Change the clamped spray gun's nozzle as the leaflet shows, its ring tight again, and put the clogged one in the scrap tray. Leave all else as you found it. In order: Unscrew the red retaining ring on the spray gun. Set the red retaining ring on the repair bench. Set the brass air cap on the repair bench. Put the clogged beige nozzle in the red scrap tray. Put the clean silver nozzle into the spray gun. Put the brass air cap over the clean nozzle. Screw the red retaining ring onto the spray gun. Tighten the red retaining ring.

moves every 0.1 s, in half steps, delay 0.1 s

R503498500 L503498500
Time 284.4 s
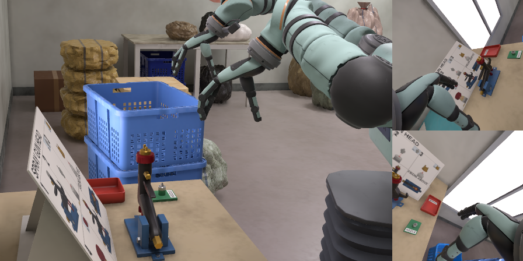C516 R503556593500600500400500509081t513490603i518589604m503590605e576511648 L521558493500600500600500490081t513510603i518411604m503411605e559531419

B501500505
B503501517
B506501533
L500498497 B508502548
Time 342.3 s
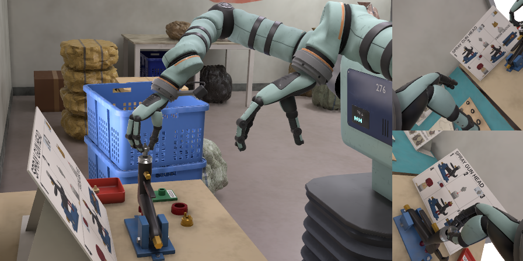C516 R478587531501600500416500446012t513527604i520552605m506552605e521524612 L534559454500600500596500527081t513510603i518411604m503410605e597531399

R502506501
R502506501
R502504501
R503504500
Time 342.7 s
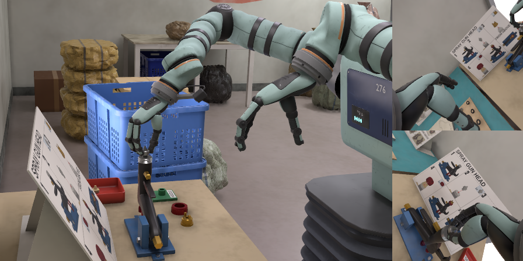C516 R478589531501600500416500446012t513527604i520552605m506552605e521525612 L534559454500600500596500527081t513510603i518411604m503411605e597531399

R503506500
R502504501
R502500501
hold
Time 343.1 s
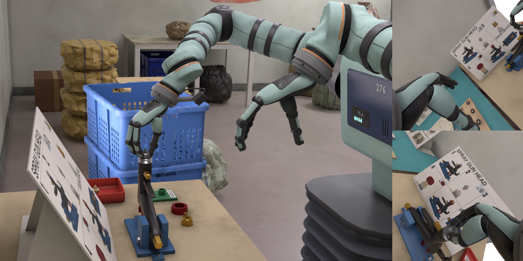C516 R478590531500600500416500446012t513527604i520552605m506551605e520525612 L534558454500600500596500527081t513510603i518411604m503410605e597531399

hold
R502498501502498501500t500505499i500498499m500498499
Rt500501500i500500501m500499500
Rt500499500i500501500m500501500
R502494501t500499500i500502500m500502500
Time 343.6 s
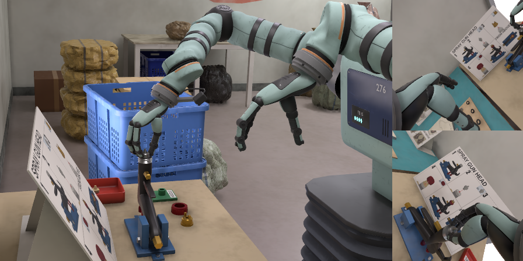C516 R478590531500600500416500445013t513526605i520552605m506552605e520525612 L534559454500600500596500527081t513510603i518411604m503410605e597531399

R502480501t500498500i500503500m500503500
R506462502t500497500i500504500m500503500
R519460506500498500500t500492500i500509500m500508500
R536468510500494500500t500489500i500511500m500511500
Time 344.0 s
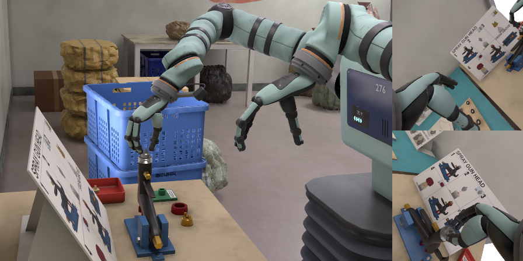C516 R478587531500600500416500445018t513524605i520554605m506554605e521523612 L534559454500600500596500527081t513510603i518411604m503410605e597531399

R556478517498492499500
R571492522498490499500
R571514522501488498500
R562536520501488498500
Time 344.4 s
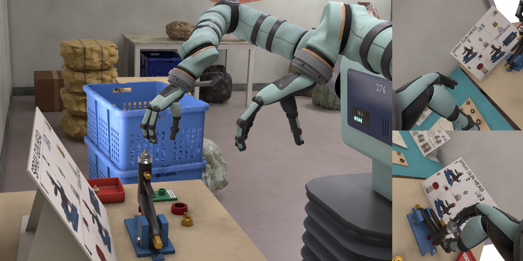C516 R489582534500600500420499440039t513514605i520565605m506565605e526521619 L534558454500600500596500527081t513510603i518411604m503410605e597531399

R549564516501486498500
R538586512500486500500
R526596507498486499500
R516598503498484499500
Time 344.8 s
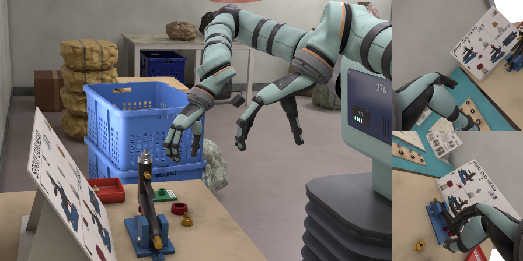C516 R500596538500600500426500433040t512513605i520565605m506565605e526527623 L534558454500600500596500527081t513510603i518411604m503410605e597531399

R510596504500486500500e484552491
R506584502500488500500
R504566501500490500500
R502548501500492500500
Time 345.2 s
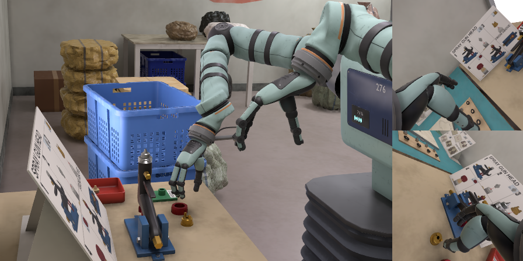C516 R502617538500600500434500425040t512513605i520565605m506565605e523538622 L534558454500600500596500527081t513510603i518411604m503410605e597531399

R502524501
hold
hold
hold
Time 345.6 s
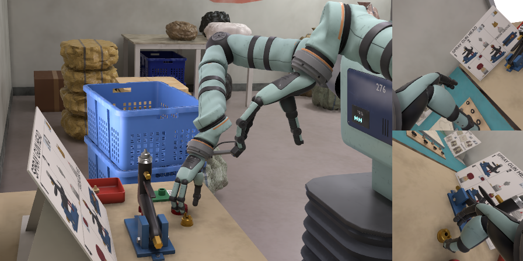C516 R502624538501600500437501423040t512513605i520565605m506565605e522543621 L534558454500600500596500527081t513510603i518411604m503410605e597531399

hold
hold
R502514501
R502532501
R502534501
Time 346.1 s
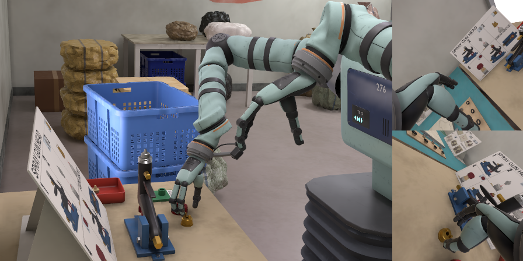C516 R502627538501600500437500423040t512513605i520565605m506565605e522544621 L534558454500600500596500527081t513510603i518411604m503410605e597531399

R502528501
R502514501
R503502500
R503498500
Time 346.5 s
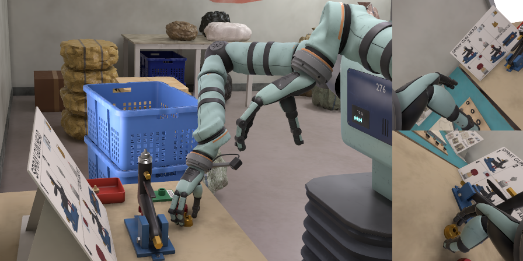C516 R502632538501600500437500423040t512513605i520565605m506565605e522549620 L534558454500600500596500527081t513510603i518411604m503410605e597531399

Rt500505500i500497500m500497500
Rt500508500i500495500m500495500
Ri500495500m500495500
Rt500506500i500495500m500495500
Rt500506500i500495500m500495500
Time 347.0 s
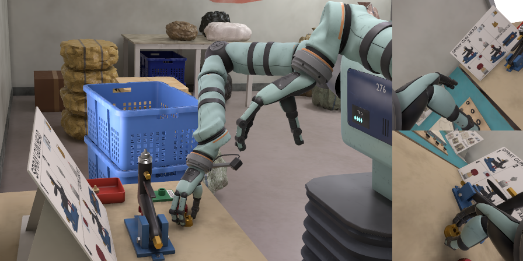C516 R502632538501600500436500423030t513519605i520561605m506561605e522549620 L534559454500600500596500527081t513510603i518411604m503410605e597531399

Rt500505500i500495500m500495500
Rt500505500i500495500m500495500
Rt500501500i500494500m500499500
Rt500504498i500498499m500498499
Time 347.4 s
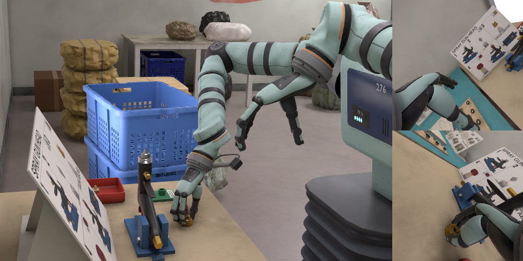C516 R502632538501600500437500423021t513523605i520556606m506557606e522549620 L534558454500600500596500527081t513510603i518411604m503410605e597531399

Rt501509497i500497499m500497498
Rt501513496i499497498m499495498
Rt501510498m500496499
hold
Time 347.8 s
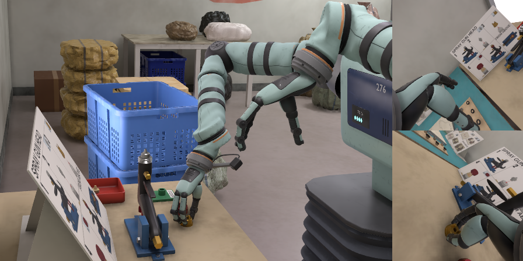C516 R502632538501600500436500423019t513525604i520556605m506556605e522549620 L534559454500600500596500527081t513510603i518411604m503410605e597531399

hold
R502482501
R502464501500504500500
R503444500500508500500
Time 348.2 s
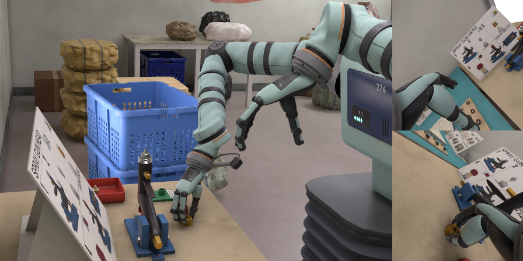C516 R502630539501600500436500423019t513525605i520556605m506556605e522547621 L534559454500600500596500527081t513510603i518411604m503410605e597531399

R503428500500508500500
R503414500500510500500t501510497i500495499m499494498
R500404500500512500500t501511497i500494499
R496400499500514500500t501512497
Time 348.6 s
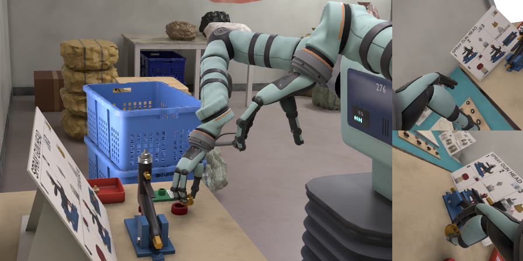C516 R502616538500600500431500427018t513525605i520556605m506556605e524539622 L534559454500600500596500527081t513510603i518411604m503411605e597531399

R493398496500514500500i499494499
R486400495500514500500t501512496m500494497
R478406492502512501500e509444492
R467420490502512501500e503454484
